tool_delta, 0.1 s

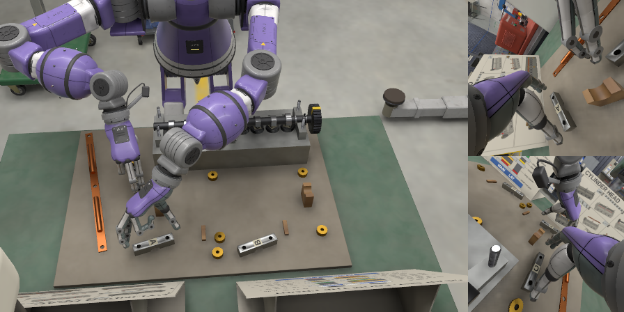R -239 925 746, 0 100 0, 28 0 -96, 96, tips 15 -12 122, 24 106 124, 6 106 126, -10 40 66. L -179 931 566, 14 91 -38, 94 0 34, 96, tips 15 12 123, 24 -104 125, 7 -106 125, -10 -40 66. Base. Camera 1001, 1 76 65, 100 -1 0

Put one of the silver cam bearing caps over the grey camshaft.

R500500506t500500501i500500500m500500500r500500499 L500500501500500500500t500500500i500498499m500500500r500500500 B500500500
